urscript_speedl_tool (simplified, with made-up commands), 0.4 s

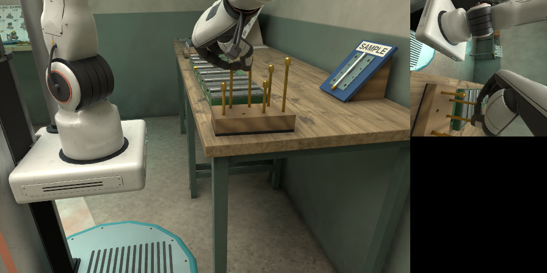R 62 154 695, 40 71 59, -82 -2 58, 0, tips 25 53 154, 26 80 157, 9 63 91, -14 60 82, -31 59 74. Base. Camera 1118, -1 43 90, 100 2 0

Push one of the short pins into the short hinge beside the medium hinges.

speedl(in_tool([0.016, 0.001, 0.016, 0.00, 0.00, 0.00]), a=5)
rq_move(255)
set_thumb([0.000, 0.000, 0.000])
set_index([0.000, 0.000, 0.000])
set_middle([0.000, 0.000, 0.000])
set_ring([0.000, 0.000, 0.000])
set_little([0.000, 0.000, 0.000])
set_base([0.000, 0.000, 0.000])
